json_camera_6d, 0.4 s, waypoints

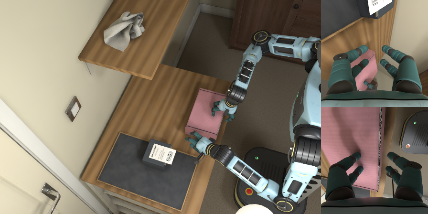R 309 36 1613, -15 43 89, 93 37 -3, 56, tips 19 -37 131, 19 36 131, -19 36 131, -19 -36 131. L 150 155 1507, -52 -22 83, -55 -66 -52, 29, tips 18 23 131, 19 -22 130, -19 -22 130, -19 22 130. Base. Camera 1517, -7 -50 -86
{"right": {"position": [0.309, 0.036, 1.613], "rotation": [0.345, -0.822, 0.453, 0.927, 0.375, -0.027], "gripper": 0.056, "thumb": [0.019, -0.037, 0.131], "index": [0.019, 0.036, 0.131], "middle": [-0.019, 0.036, 0.131], "ring": [-0.019, -0.036, 0.131]}, "left": {"position": [0.150, 0.155, 1.507], "rotation": [-0.659, 0.720, -0.217, -0.547, -0.657, -0.519], "gripper": 0.029, "thumb": [0.018, 0.023, 0.131], "index": [0.019, -0.022, 0.130], "middle": [-0.019, -0.022, 0.130], "ring": [-0.019, 0.022, 0.130]}, "base": [0.000, 0.000, 0.000]}

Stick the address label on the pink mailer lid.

{"right": {"position": [0.292, -0.012, 1.586], "rotation": [0.345, -0.824, 0.449, 0.917, 0.397, 0.025], "gripper": 0.049, "thumb": [0.019, -0.035, 0.131], "index": [0.019, 0.035, 0.132], "middle": [-0.019, 0.035, 0.132], "ring": [-0.019, -0.034, 0.131]}, "left": {"position": [0.126, 0.200, 1.485], "rotation": [-0.551, 0.755, -0.355, -0.329, -0.588, -0.739], "gripper": 0.026, "thumb": [0.018, 0.023, 0.131], "index": [0.019, -0.023, 0.131], "middle": [-0.019, -0.023, 0.131], "ring": [-0.019, 0.023, 0.131]}, "base": [0.000, 0.000, 0.000]}
